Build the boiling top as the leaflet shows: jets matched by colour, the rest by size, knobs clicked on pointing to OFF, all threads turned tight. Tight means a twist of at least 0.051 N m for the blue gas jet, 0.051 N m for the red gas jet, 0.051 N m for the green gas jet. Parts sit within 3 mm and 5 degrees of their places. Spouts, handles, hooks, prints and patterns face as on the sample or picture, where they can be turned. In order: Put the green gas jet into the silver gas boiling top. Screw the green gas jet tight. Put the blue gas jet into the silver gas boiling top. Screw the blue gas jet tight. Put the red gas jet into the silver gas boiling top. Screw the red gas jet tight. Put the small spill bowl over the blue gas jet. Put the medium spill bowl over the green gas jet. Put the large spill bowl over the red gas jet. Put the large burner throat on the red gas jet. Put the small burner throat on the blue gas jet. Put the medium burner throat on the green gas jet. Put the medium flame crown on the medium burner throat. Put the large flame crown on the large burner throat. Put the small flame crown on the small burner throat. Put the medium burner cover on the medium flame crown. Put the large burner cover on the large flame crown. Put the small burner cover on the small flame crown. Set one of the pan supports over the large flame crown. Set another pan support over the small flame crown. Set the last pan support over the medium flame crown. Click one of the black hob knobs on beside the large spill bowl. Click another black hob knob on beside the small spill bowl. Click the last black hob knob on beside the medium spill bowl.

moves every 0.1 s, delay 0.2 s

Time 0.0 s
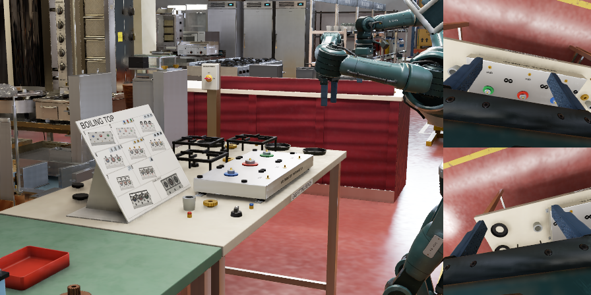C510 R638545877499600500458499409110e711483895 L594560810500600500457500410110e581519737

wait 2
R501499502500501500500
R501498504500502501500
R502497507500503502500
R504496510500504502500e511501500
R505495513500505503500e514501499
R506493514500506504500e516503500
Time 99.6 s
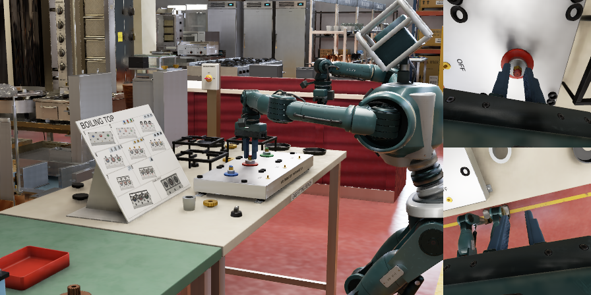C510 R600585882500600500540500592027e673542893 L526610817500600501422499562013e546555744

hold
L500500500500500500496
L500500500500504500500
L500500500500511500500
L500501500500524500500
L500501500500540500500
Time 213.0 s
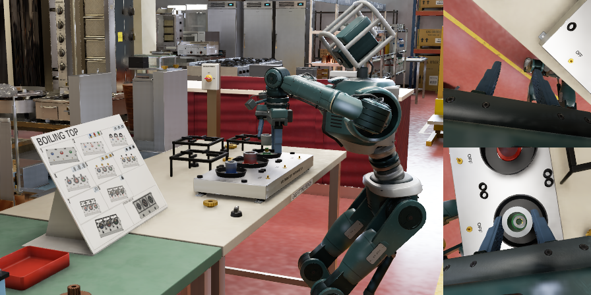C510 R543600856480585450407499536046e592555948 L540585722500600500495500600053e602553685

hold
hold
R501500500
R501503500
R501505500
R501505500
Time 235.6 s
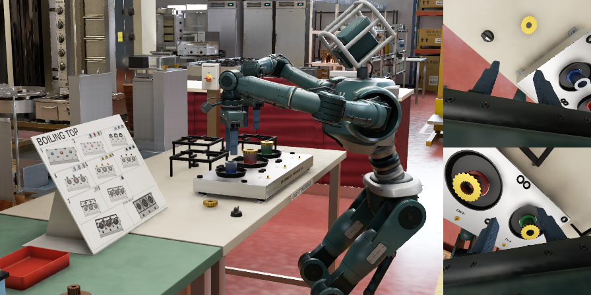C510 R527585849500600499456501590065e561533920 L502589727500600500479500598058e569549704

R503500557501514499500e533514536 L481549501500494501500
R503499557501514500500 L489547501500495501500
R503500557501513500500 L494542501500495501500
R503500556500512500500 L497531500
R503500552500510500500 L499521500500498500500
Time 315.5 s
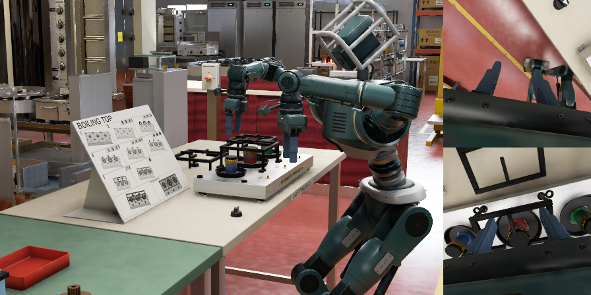C510 R504589827489599505540500592072e544535889 L547585688500600500483500599052e616541660

R449516496503499508500
R456525497503499507500
R470529498503500506500
R484527499502500505500
R494517500
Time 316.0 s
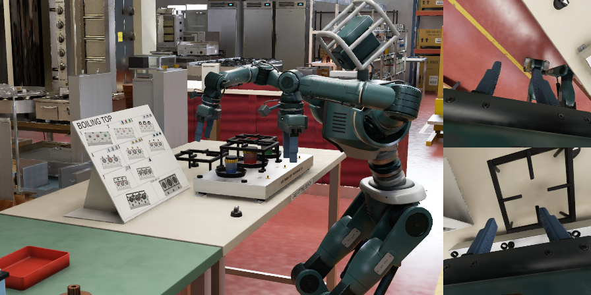C510 R478597825476597511539500592072e536539878 L546585688500600500483500599052e616541660

R498508500
hold
hold
R498507500e500499499
R496513500499500501500
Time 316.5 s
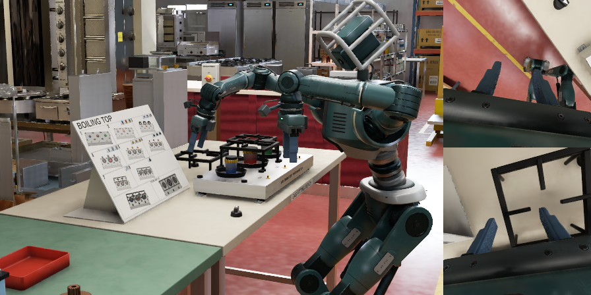C510 R475603825473596512539500592072e535541878 L546585688500600500483500599052e616541660

R495518501
R496519502
R497515502
R498509501
hold
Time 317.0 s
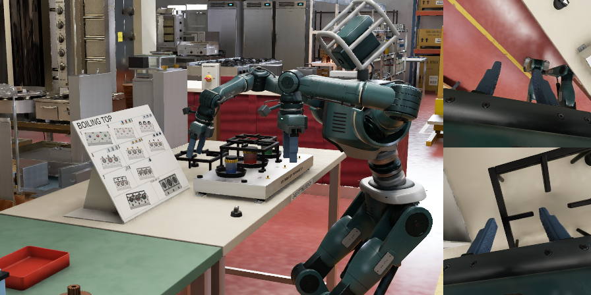C510 R473610825472595511539501592072e534544877 L546585688500600500483500599052e616541660

hold
R500500500500500500460
R500500500500500500460
R500500500500500500460
R500500500500500500460
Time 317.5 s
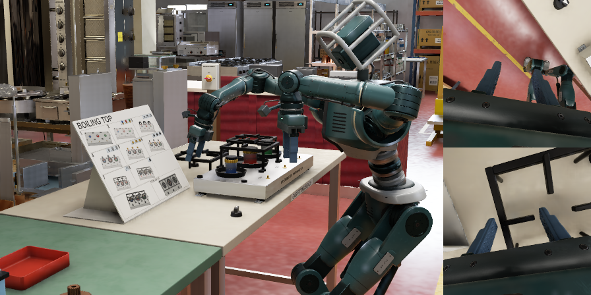C510 R473612826472595511539501592066e534545877 L547585688500600500483500599052e616541660

R500500500500500500490
R500500500500500500490
R500500500500500500490
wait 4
R500485500500497499500
R500470499500494498500
R500453498501490498500
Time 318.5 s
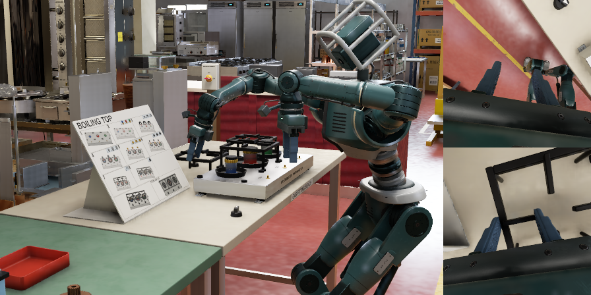C510 R473609826473596509537501593056e534544877 L546585688500600500483500599052e616541660

R503446496502486497500
R504442494501482497500
R506444491501481497500
R509447485501480497500
R513452478501478497500
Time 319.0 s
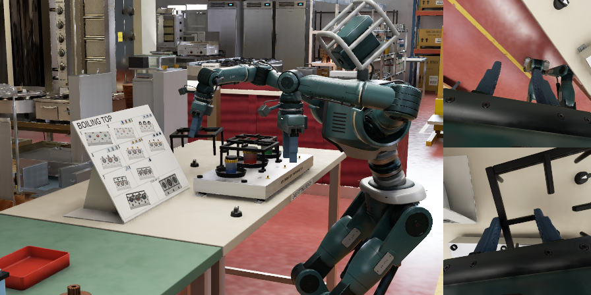C510 R474584823475597504512499599056e537535877 L546585688500600500483500599052e616541660

R520467467500477497500e501484485
R527484458500476497500e499489484
R530494453500475498500e497494483
R531498452500475499500e496497482
R531499452500475500500
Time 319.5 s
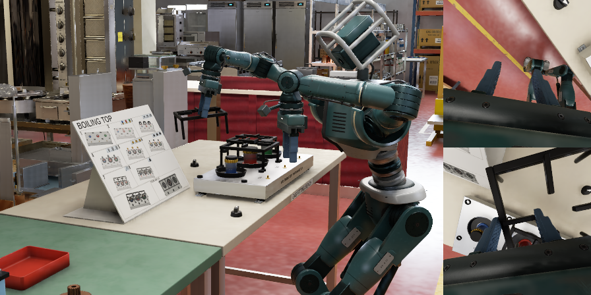C510 R486570805481598493469500595056e537529870 L546585688500600500483500599052e616541660

R531499452499475500500
R531499452498475500500
R530499453498476501500
R530498453499477502500
R531498452498478502500
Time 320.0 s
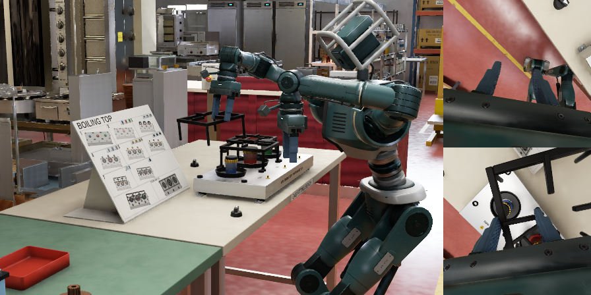C510 R502570780486598483430503571056e534529859 L546585688500600500483500599052e616541660

R531498452498479502500
R530498453498480503500
R529499454498482503500e503497466
R528501457498484503500e504498468
R523504465498488503500e503500474
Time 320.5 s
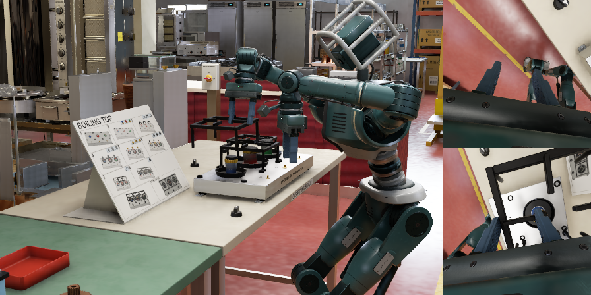C510 R518570755491596475408502540056e534529842 L546585688500600500483500599052e616541660

R516507476498492502500e501503482
R507505488e501502491
R502501497500499501500
hold
R500498501
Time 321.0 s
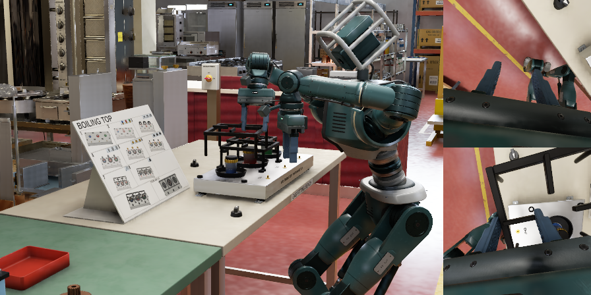C510 R525573743493596472404501527056e534531833 L546585688500600500483500599052e616541660

B500499499
B499495491
B497487477
B495479464
B494475459
R500498502500500502500 B494478463
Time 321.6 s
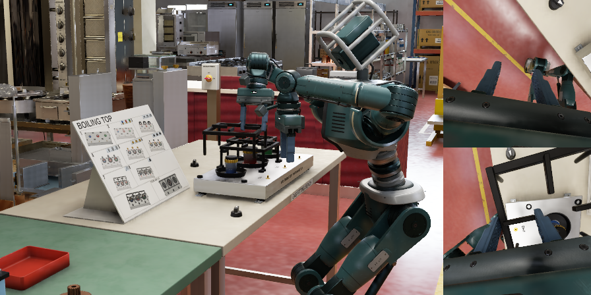C510 R523573751492596472405501531056e537530843 L542585694500600501487499599052e608541666

B496485474
hold
R500499498
hold
hold
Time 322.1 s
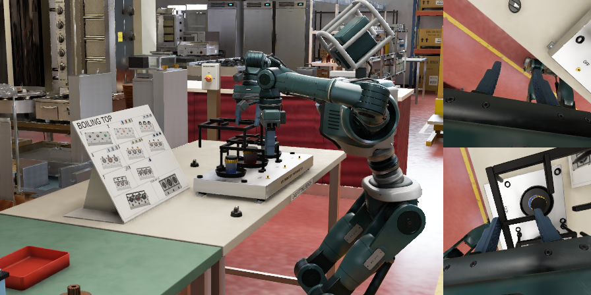C510 R520573770488596473408500540056e542530857 L534585711500600500496500600052e599541675

hold
hold
hold
hold
R500510500
R500523500
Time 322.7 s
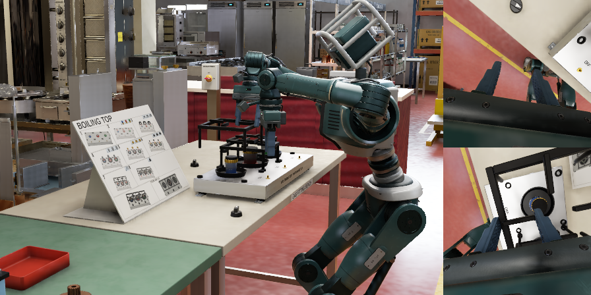C510 R520573769488596473408500540056e542530857 L534585711500600500496500600052e599541674

R500536500500500501500
R500540500
R500535501
R500526501500500501500
R500513500
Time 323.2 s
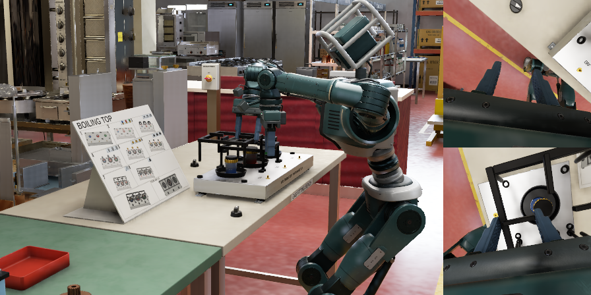C510 R520588769488595473408500540056e539538858 L534585711500600500496500600052e599541674

R501504500
hold
hold
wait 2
R500497500
hold
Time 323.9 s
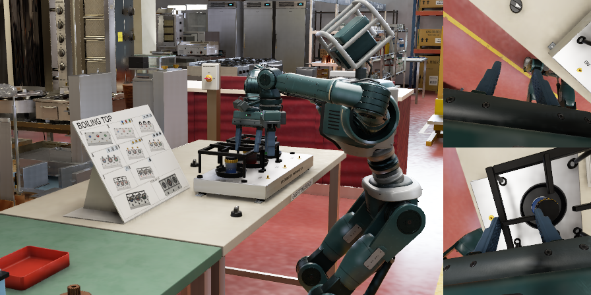C510 R520594769488595473408500540056e538540858 L534585711500600500496500600052e599541674

hold
hold
R500500500
R500502500
R500503501
R500503501
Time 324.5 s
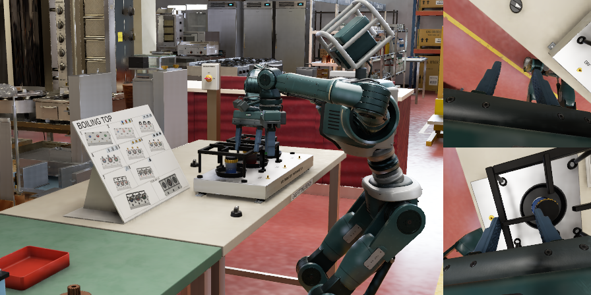C510 R520594769488595473408500540056e538540858 L534585711500600500496500600052e599541674

R500503501
R500504500
R500504500
R501504500
R501503500
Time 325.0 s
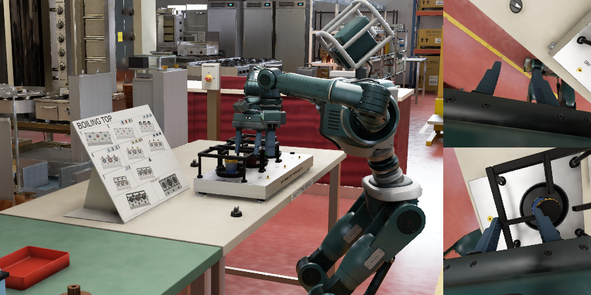C510 R520597769488595472408500540056e538541858 L534585711500600500496500600052e599541674

R500503500
R500503501
hold
R500499500
hold
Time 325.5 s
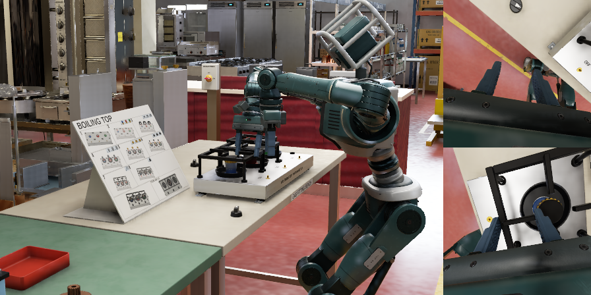C510 R520598769488595472409500540056e538541859 L534585711500600500496500600052e599541674

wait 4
R500500500500500500513
hold
hold
hold
R500499500
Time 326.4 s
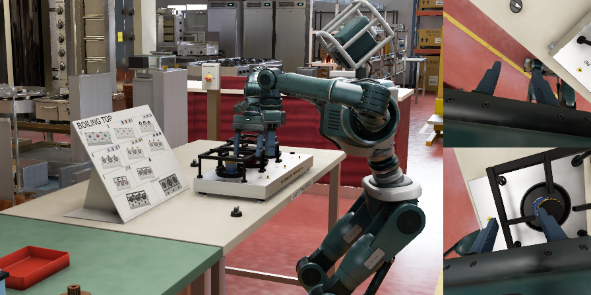C510 R520598769488595472409500540069e538541859 L534585711500600500496500600052e599541674

R500488501
R500477505
R499479523501500500500
R499488543502500499503
R499494555502501499500
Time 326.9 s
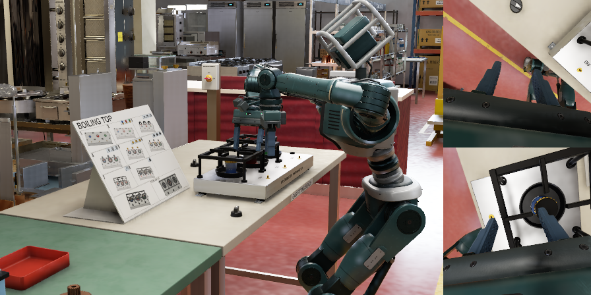C510 R520591773487595473408500540069e539538862 L534585711500600500496500600052e599541674

R500497556502501499500
R500498556503500498500
R500499557503500498500
R500499557503500498500
R500499556503500498500e520502544
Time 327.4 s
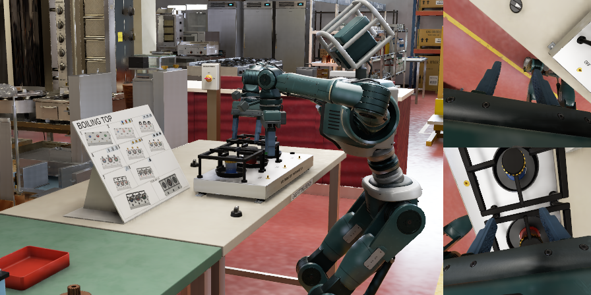C510 R520589802489597476409500541072e543539888 L534585711500600500496500600052e599541674

R500499556503500498500
R500500557504501498500
R500500557504501498500
R500500556504500498500
R500500556503500499500
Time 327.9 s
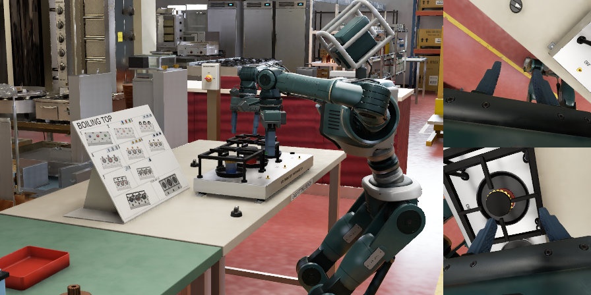C510 R520589832492598482409500542072e555542910 L534585711500600500496500600052e599541674

R500500557503500499500e530507529
R500500557504501498500
R500500556504501498500
R499501556504501498500
R500501557504500498500
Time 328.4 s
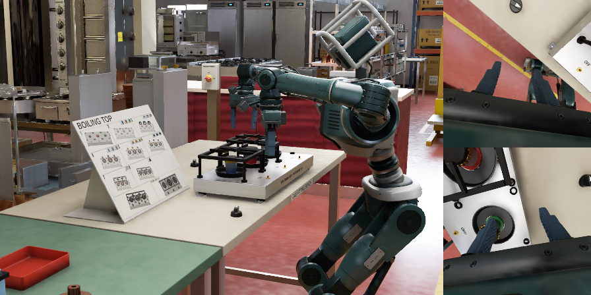C510 R520589864494599488409500542072e571547925 L534585711500600500496500600052e599541674

R500502556503500498500
R499503556503500499500
R498503556504501499500
R496504556504501498500
R496505555503500498500
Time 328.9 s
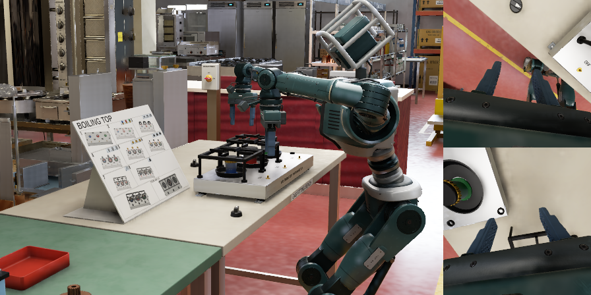C510 R520590891496600493410500543072e584553933 L534585711500600500496500600052e599541674

R496506556503500499500e514503505
R498508556503500499500
R500510554503501499500
R502514551503501499500
R504517546
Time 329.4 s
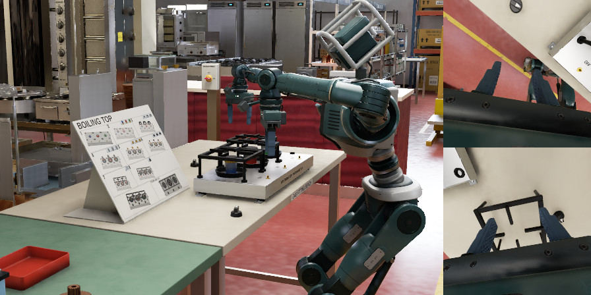C510 R518594920499600497410501543072e591556936 L534585711500600500496500600052e599541674

R504520533502500500500
R503520519
R502512507
R501504502
hold
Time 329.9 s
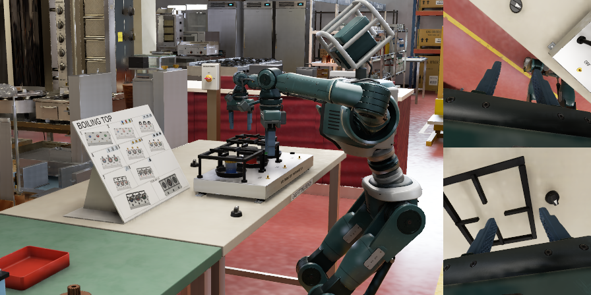C510 R520602936500600500410500544072e595559937 L534585711500600500496500600052e599541674

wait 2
R499506499
R498514500499500501500
R499520500
R500521500
R501517500
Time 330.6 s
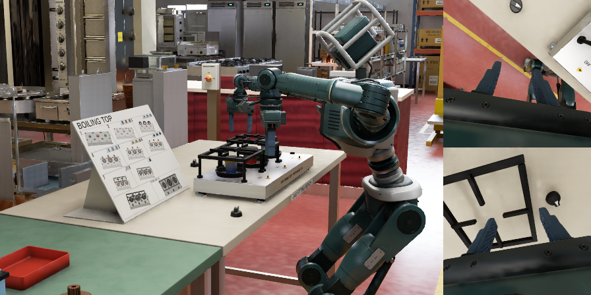C510 R520606936499600499410499544072e595559937 L534585711500600500496500600052e599541674

R500510500
R500504500
hold
hold
R500500500500500500460
